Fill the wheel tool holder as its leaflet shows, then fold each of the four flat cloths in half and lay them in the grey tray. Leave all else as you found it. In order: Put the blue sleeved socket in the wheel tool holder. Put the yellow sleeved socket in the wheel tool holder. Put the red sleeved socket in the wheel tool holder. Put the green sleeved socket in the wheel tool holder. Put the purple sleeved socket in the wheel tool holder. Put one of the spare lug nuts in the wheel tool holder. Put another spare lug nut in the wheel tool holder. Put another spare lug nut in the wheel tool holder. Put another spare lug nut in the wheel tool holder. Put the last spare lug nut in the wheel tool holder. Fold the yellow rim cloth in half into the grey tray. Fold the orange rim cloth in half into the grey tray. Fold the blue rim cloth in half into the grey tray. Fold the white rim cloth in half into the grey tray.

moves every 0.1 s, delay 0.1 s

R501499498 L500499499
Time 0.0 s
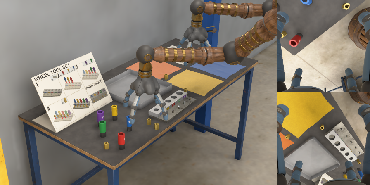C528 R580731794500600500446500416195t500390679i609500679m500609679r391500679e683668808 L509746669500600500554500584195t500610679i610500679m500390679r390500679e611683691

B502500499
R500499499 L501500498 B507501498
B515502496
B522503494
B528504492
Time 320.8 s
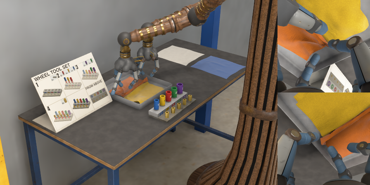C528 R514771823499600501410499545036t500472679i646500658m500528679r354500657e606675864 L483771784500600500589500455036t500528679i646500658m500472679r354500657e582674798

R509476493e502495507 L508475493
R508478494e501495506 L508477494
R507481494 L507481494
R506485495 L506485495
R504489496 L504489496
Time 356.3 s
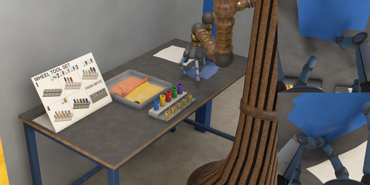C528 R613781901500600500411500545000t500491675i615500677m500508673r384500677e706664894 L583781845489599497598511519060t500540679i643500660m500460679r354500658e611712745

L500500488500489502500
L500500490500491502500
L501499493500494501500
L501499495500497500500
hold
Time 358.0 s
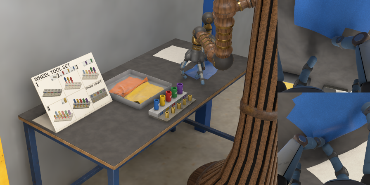C528 R613781901500600500411500545000t500491675i615500677m500508673r384500677e706664894 L583785840487599495592514536060t500540679i643500660m500460679r354500658e609714741

hold
L501500498
L501500497t500501501
L503500497
R500499499500499500500 L505500497
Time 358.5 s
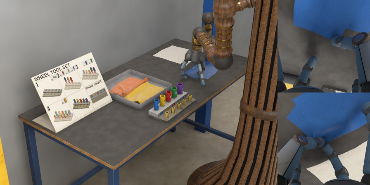C528 R613781901500600500411500545000t500491675i615500677m500508673r384500677e706664894 L583785840487599495592514537059t500539678i643500660m500460679r354500658e609714740

R500499498500498500500 L506500496t500502501
L507500496t500503501
R501499499500498500500 L508500496t500504501
L509500496
R500499499500498500500 L509500496
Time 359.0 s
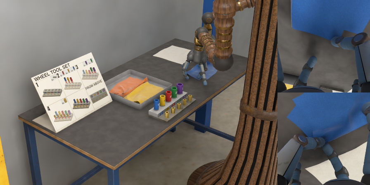C528 R613782901500600499409500542000t500491675i615500677m500508673r384500677e705664895 L587785839487599495592514537058t500538678i643500660m500460679r354500658e609714739

L509500497t500505502
R500498499501498500500 L509500497
L509500497t500505502
R500499498500498500500 L509500497t500505502
L509500497t500505502
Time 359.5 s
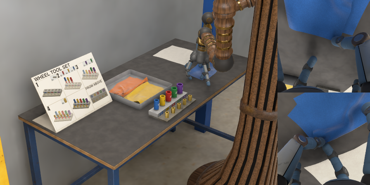C528 R613781901500600500408500539000t500491675i615500677m500508673r384500677e705663895 L591785838487599495592514537059t500539679i643500660m500460679r354500658e609715737

R500499499500498500500 L509500497
L509500497
R501499499500498500500 L509501497t500505501
R501499498500498500500 L509501497
R500499498500498500500 L510500497
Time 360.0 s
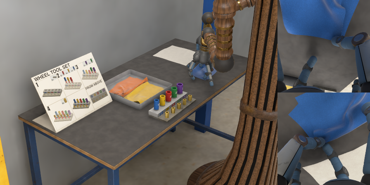C528 R613781901500600500407500535000t500491675i615500677m500508673r384500677e705663895 L596785837487599495592514537059t500539679i643500660m500460679r354500658e610715736

L510500498t500505502e499499502
R500499499500499500500 L508500498e497499502
R500499499500498500500 L506500498e498500502
L506500498
L505500499
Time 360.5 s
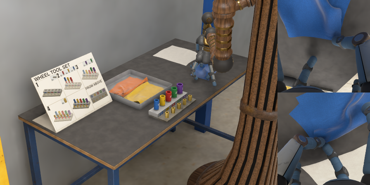C528 R613781901500600499405500533000t500491675i615500677m500508673r384500677e704662896 L600785836487599495592514537060t500540679i643500660m500460679r354500658e608715735

L504500499
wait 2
L501500499
hold
L501499499
L501497499t500504501
L501495499
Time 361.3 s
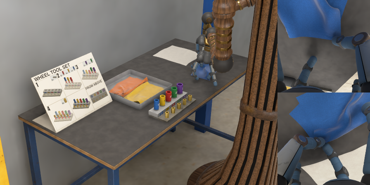C528 R613781901500600499405500533000t500491675i615500677m500508673r384500677e704662896 L601785836487599495592514537061t500541679i643500660m500460679r354500658e608715735

L500492499t500499499
L499490501t500496499
L497489504
L496491504
hold
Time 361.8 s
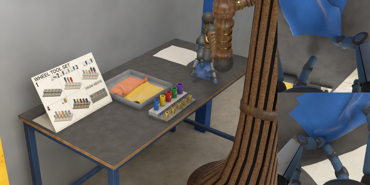C528 R613781901500600499405500533000t500491675i615500677m500508673r384500677e704662896 L601781837487599495592514537060t500540679i643500660m500460679r354500658e609715736

L499499499
hold
hold
L497499504500504499500t500495500i503500498m500504500
L493499509500508498500t500489500m500510500
L492499511501510497500t500489500m500511500
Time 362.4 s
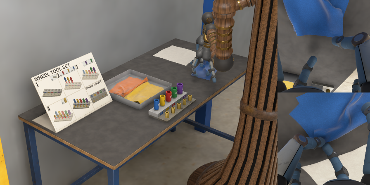C528 R613781901500600499405500533000t500491675i615500677m500508673r384500677e704662896 L600780839488599495593513534058t500539679i644500660m500461679r354500658e609715738

L492499511501511496500t500494497i499500501m500509497r502500502
L492499511501512496500t500498500i501500499m500501500r500500499
L492499511501512497500t500498499m500503499r500500499
L492499511501512497500t500489496i496500503m500515494r502500502
L491499511501511496500t500500501i501500500m500500501r497500497
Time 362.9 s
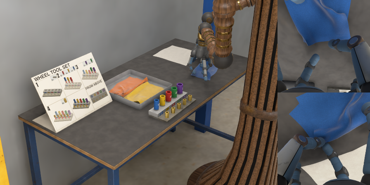C528 R613781901500600499405500533000t500491675i615500677m500508673r384500677e704662896 L595780846493600497599507513038t500528678i645500658m500471678r357500660e609713743

L491499510500511496500t500498499i500500501m500503499r496500497
L492499510501512497500t500505503i502500498m500493504r495500496
L493500511501512497500
L493500511501511496500i501500499r499500498
L495500510501509496500i505500496r499500499
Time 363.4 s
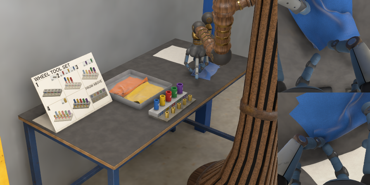C528 R613781901500600499405500533000t500491675i615500677m500508673r384500677e704662896 L591780852500600499600500491033t500526679i643500661m500474678r355500658e609711750

L497501508500508498500t500501500i505500496r497500497
L499500506500506499500r497500497
L499500504501504499500r496500497
L500500501501502499500
L500499499r498500498
